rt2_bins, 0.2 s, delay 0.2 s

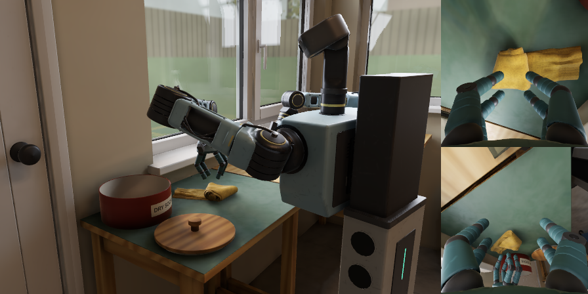R 365 -136 121, 10 36 -93, -96 29 1, 80, tips 18 -48 131, 19 48 131, -19 48 131, -19 -48 131. L 456 72 84, -9 -6 -99, 86 49 -11, 33, tips 19 25 131, 19 -24 131, -19 -25 131, -19 25 131. Base. Camera -448 830 466, 73 -64 -24, -66 -75 -1

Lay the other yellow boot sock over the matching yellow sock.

0 128 128 128 128 128 128 70 128 128 128 128 128 128 128 128 128 128 128 128 117 122 127 134 114 109 179 128 128 128 128 128 128 128 128 128 128 128 128 128 128 128
